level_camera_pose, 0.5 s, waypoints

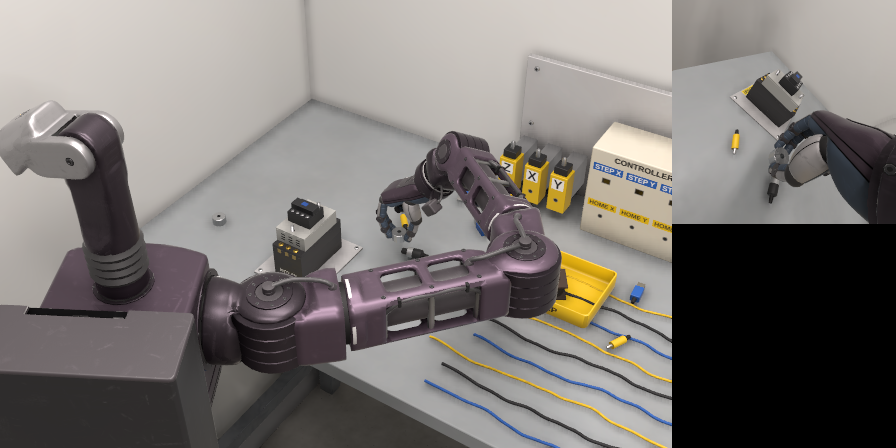R 62 954 1141, 0 100 0, -84 0 55, 17, tips 13 25 104, 20 54 105, 5 55 105, -8 34 48, -18 34 44. Base. Camera 1042, -3 63 77, 100 4 0
R516738535500600500416500555017t500500500i500500500m500500500r500500500l500500500 B500500500

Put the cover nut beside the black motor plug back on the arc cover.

R494722536500600500409500541002t501511496i499494498m500495498
